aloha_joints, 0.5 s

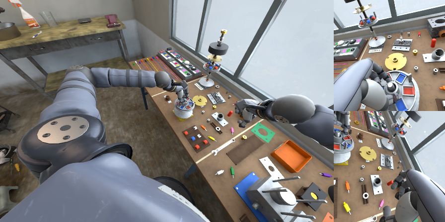R joints 86 37 -87 114 57 -70 58, 521 -49 974, 0 0 -100, 91 42 0, 25, tips 16 19 106, 16 75 108, 6 43 74, -10 40 66, -22 39 59. L joints 69 65 -83 113 56 -44 64, 542 220 903, 0 -35 -94, -100 1 -1, 13, tips 16 -27 124, 15 -65 125, 7 -45 62, -10 -43 56, -22 -42 51. Torso joints 680. Base. Head 35 52. Camera 112 44 1384, 50 36 -79, 58 -81 0
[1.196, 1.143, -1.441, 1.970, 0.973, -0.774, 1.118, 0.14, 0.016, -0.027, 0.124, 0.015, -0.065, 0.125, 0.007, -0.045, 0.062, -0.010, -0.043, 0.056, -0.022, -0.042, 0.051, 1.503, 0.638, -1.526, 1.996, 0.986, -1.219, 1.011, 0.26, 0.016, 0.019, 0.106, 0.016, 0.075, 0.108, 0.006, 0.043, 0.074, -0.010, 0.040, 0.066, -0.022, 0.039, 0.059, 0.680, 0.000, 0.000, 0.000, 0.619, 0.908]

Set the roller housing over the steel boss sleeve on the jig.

[1.120, 1.118, -1.455, 1.927, 0.892, -0.710, 1.145, 0.00, 0.019, -0.059, 0.111, 0.021, -0.033, 0.110, 0.007, -0.045, 0.063, -0.011, -0.043, 0.055, -0.022, -0.042, 0.050, 1.503, 0.639, -1.526, 1.998, 0.986, -1.219, 1.012, 0.27, 0.016, 0.018, 0.106, 0.017, 0.075, 0.107, 0.006, 0.043, 0.074, -0.010, 0.040, 0.066, -0.022, 0.039, 0.059, 0.680, 0.000, 0.000, 0.000, 0.619, 0.908]
